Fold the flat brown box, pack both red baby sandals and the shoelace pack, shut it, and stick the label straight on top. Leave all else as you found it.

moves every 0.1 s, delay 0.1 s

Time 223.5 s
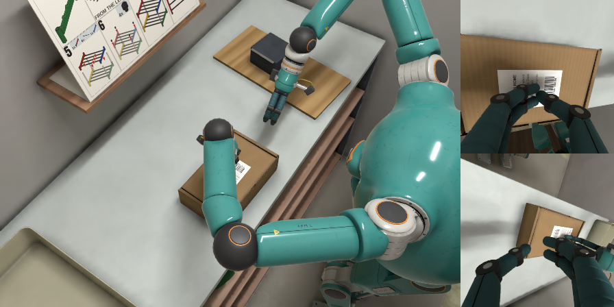C556 R530756459468585457480450416019t500481645i512517646m488517646e602672524 L501772426511597522558476578000t500507643i512496646m488496646e504709338

L500513500t500486493i500512494m500512494
L500510499t500476486i500520489m500520489e500500500
L501500500t500479488i500517491m500516491e500497502
L501491501t500487492i500510495m500510495e500496502
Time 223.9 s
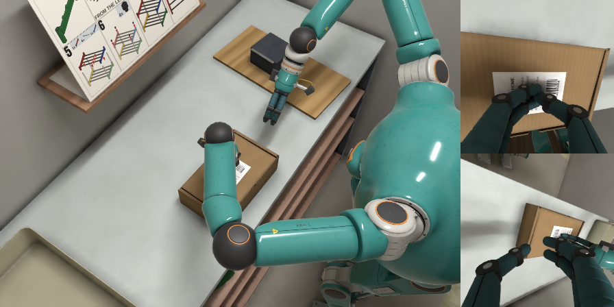C556 R530756458468585457480450416019t500481645i512517646m488517646e602672524 L501775426511597522558476578000t500502641i512499644m488500644e503710339

L501487502499500500500t500495497i500505498m500505498e501493501
L503488503t500501500i500501500m500500501
L507493510499500501500t500505502i500497502m500496502
L511499516498500502500i500497501
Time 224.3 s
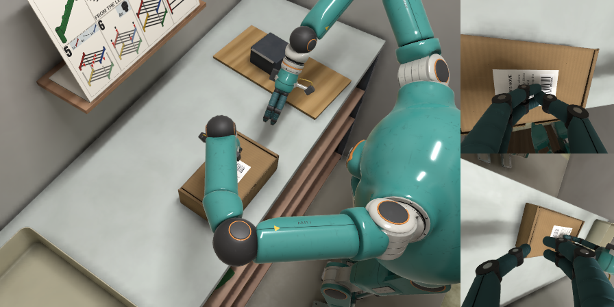C556 R530756459468585457480450416019t500481645i512517646m488517646e602671523 L502771427511597521558477578000t500504642i512498645m488498646e504707340

L512500517497500502500t500503501
L511503515m500499500
L506508508499500501500t500497498i500503498m500504498
L502512502t500485492i500512494m500513494
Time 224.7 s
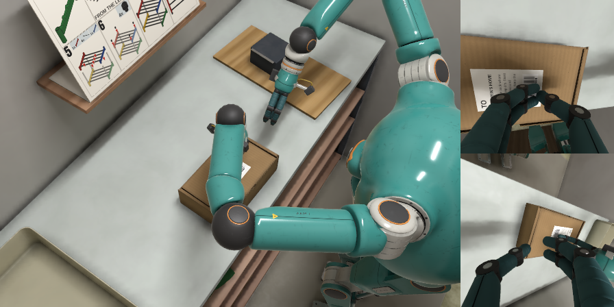C556 R530756459468585457480450416019t500481645i512517646m488517646e602672523 L507771434509598518558481579000t500507643i512496646m488495646e503707348

L500513500t500476485i500519489m500520489
L500511500t500479488i500517491m500517491
L500507500t500487493i500511494m500510494
Lt500495497i500504498m500504498
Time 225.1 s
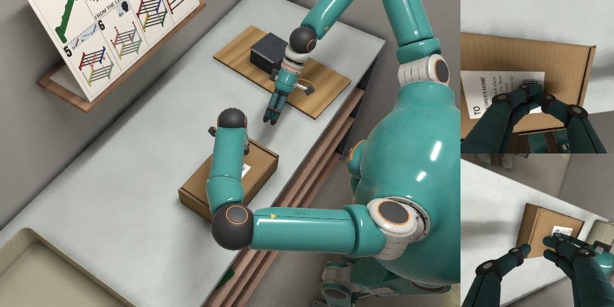C556 R530756459468585457480450416019t500481645i512517646m488517646e602672523 L507775434508598518558481579000t500501641i512500644m488501644e502709349

L500505500t500501500i500499501m500499501
Lt500506502i500496503m500495503
R499500500 Li500496503
hold
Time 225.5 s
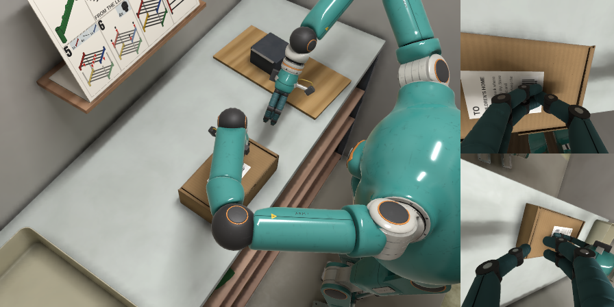C556 R530756459468585457480450416019t500481645i512517646m488517646e602672523 L507775434508598518558481579000t500505642i512499644m488500644e502709349

Li500496502
Lm500495502
R500499501 Lt500503501i500495502
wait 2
R499500501
Lm500494503
